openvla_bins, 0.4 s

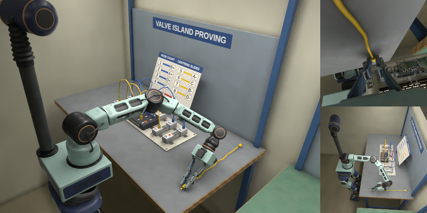R 122 355 1168, -56 81 -15, 69 36 -63, 16. Base. Camera 899, 2 -88 -48

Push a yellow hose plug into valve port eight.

109 78 122 154 144 104 0 128 128 128
